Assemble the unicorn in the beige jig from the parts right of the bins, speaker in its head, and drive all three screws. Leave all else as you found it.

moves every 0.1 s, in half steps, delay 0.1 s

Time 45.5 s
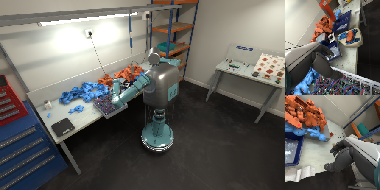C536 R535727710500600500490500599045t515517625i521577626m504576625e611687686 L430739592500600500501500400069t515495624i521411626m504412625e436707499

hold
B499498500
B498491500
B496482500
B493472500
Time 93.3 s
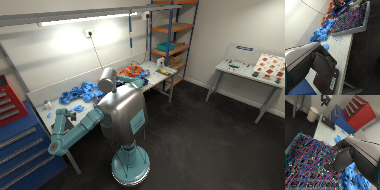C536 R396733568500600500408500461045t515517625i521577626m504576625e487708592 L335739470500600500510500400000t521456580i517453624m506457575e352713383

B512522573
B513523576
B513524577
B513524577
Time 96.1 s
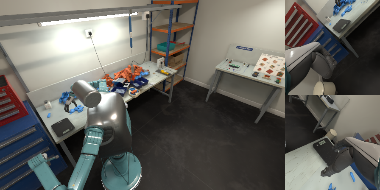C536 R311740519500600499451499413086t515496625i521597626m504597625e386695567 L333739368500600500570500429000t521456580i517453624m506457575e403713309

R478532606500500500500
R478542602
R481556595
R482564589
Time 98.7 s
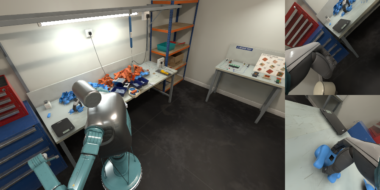C536 R302777556500600501452500413064t515506625i521587626m505581625e376714556 L333739368500600500570500429000t521456580i517453624m506457575e403713309

Rt500499500i500497500m499500500
hold
Ri500497500m500501500
R500496500t500499500i500497500
R500468500i500496500
R500436500i500496500
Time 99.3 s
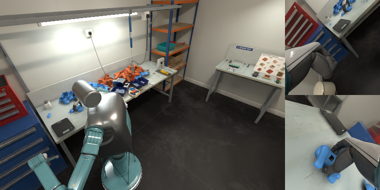C536 R302777556500600501452501413063t515505625i521583626m504582626e376714556 L333739368500600500570500429000t521456580i517453624m506457575e403713309

R502410500i500496500e515456528
R505400494t500499500i500495500e517450530
R516404481i500495500e531450531
R532416463i500494500e545442534
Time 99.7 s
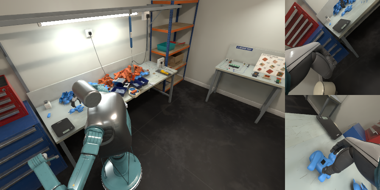C536 R303757555500600501451501413060t515504625i521577626m504582626e381703563 L333739368500600500570500429000t521456580i517453624m506457575e403713309

R548438444t500499500i500494500e561416538
R559460427i500493500e553362535
R564478416498498500500i500493500e533332515
R566484418t500499500i500493500
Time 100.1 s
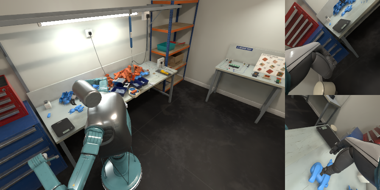C536 R311745544499600502452501412058t515503625i521571626m504582626e390686569 L333739368500600500570500429000t521456580i517453624m506457575e403713309

R568486418i500493500
R568484422498502500500i500493500
R563484426i500493500
R557486431t500499500i500493500
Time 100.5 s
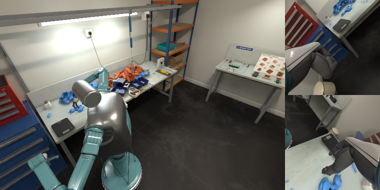C536 R326742526500600501452501412054t515503625i521562626m504582626e395660567 L333739368500600500570500429000t521456580i517453624m506457575e403713309

R541490448i500493500e507462487
R525492468t500499500i500492500e501476490
R511496485t500505500i500495498m500497499e500490496
Rt501519499i499488494m500493498
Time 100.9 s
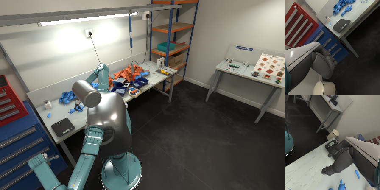C536 R335739515500600501451501413051t515502625i521554626m504582626e397651564 L333739368500600500570500429000t521456580i517453624m506457575e403713309

Rt500503500i500499500m500495500
Rt500503500m500496501
Rt500503500m500497501
Rt500507499m500495500
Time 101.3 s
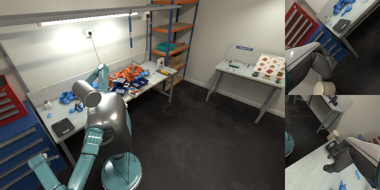C536 R336739514500600501452501413038t515510625i521550625m504575625e397651564 L333739368500600500570500429000t521456580i517453624m506457575e403713309

Rt500508500m500495500
Rt500508500m500495500
Rt500507500m500495500
Rt500507500m500495500
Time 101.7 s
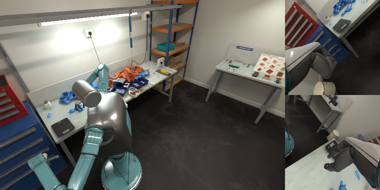C536 R336739514500600501452501412025t515520625i521551626m504570625e397651564 L333739368500600500570500429000t521456580i517453624m506457575e403713309

Rt500507500m500495500
Rt500506500m500495500
Rt500506500m500495500
Rt500506500m500495500
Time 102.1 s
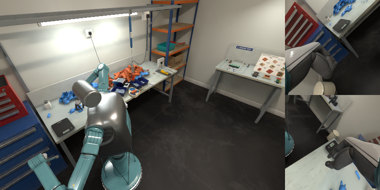C536 R336739514500600501452501412015t515527625i521551626m504564625e397651564 L333739368500600500570500429000t521456580i517453624m506457575e403713309

Rt500506500m500495500
Rt500506500m500495500
Rt500506500m500495500
Rt500506500m500495500
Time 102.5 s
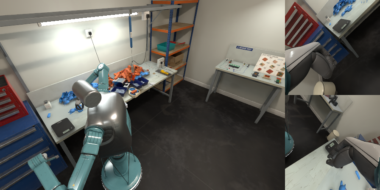C536 R336739514500600501452501412004t516535625i521551626m504557625e397651564 L333739368500600500570500429000t521456580i517453624m506457575e403713309

R491506509t500497500i500511500m500505500
R475516532t500490500i501519501m500512500
R459526552t500484500i500520500m500517500
R447532567t500482500i500519500m500518500
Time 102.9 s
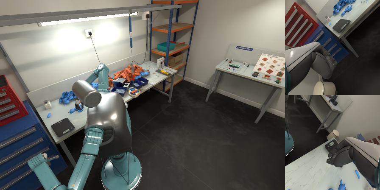C536 R333741517500600501452501412010t516534625i521559626m504560625e396654565 L333739368500600500570500429000t521456580i517453624m506457575e403713309

R443534573498502500500t500481500i500517499m500518500e481566514
R443534573t500481500i500518500m500518500
R443536571t500482500i500516500m500516500
R445540569
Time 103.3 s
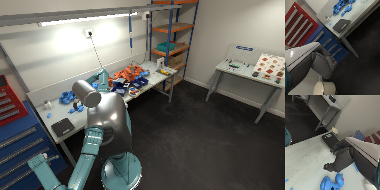C536 R322748532500600499451499413055t515512625i521583626m504582626e393669568 L333739368500600500570500429000t521456580i517453624m506457575e403713309

R447544567t500494499i500505499
R452546564
R454548558m500501500
R457550550
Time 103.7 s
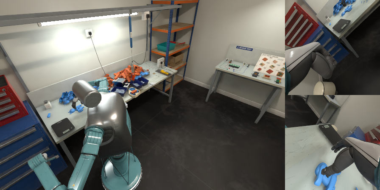C536 R311757547500600499451499413077t515501624i521593625m504593626e389696567 L333739368500600500570500429000t521456580i517453624m506457575e403713309

R464544541
R475530530
R484516517
R493506507
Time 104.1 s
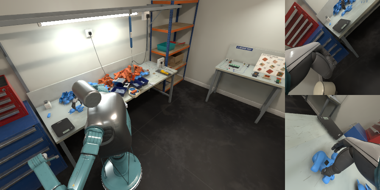C536 R303767556500600499451499413077t515501624i521593625m504593626e378708560 L333739368500600500570500429000t521456580i517453624m506457575e403713309

hold
hold
hold
hold
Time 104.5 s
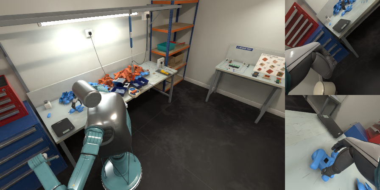C536 R303767556500600500451500413077t515501624i521593625m504593626e378708560 L333739368500600500570500429000t521456580i517453624m506457575e403713309

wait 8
R498526500t500503500i500498500
R498550500502502500500t500509501i500494501m500498500
R498552500t500502500i500498500
R500538502m500498500
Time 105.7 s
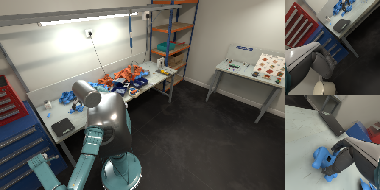C536 R302774556500600500450500413071t515505625i521590626m504592626e377711558 L333739368500600500570500429000t521456580i517453624m506457575e403713309

R500520500
hold
hold
Rt500504500i500496500m500497500
Rt500506500i500494500m500495500
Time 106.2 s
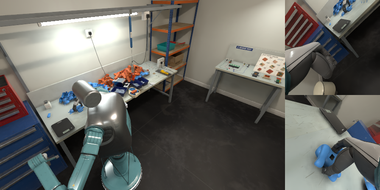C536 R302777557500600501450500413072t515503624i521591625m504591626e376713556 L333739368500600500570500429000t521456580i517453624m506457575e403713309

Rt500506500i500494500
Rt500505500i500494500m500495500
Rt500505500i500494500m500495500
Rt500505500i500495500m500495500
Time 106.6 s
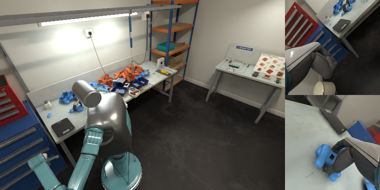C536 R302777557500600501450500413060t515509624i521584625m504585626e376713556 L333739368500600500570500429000t521456580i517453624m506457575e403713309

Rt500500501i500501500m500495500
Rt500512499i500493499m500497499
Rt501525497i500485499m500493499
Rt502536493i499478497m500490498
Rt503534493m500489498
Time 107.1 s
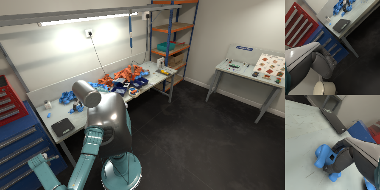C536 R302777557500600501450501413056t515511624i521581625m504584625e376713556 L333739368500600500570500429000t521456580i517453624m506457575e403713309

Rt503534492i499477496m500487497
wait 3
R500474500
R500442500
R502414500e519454528
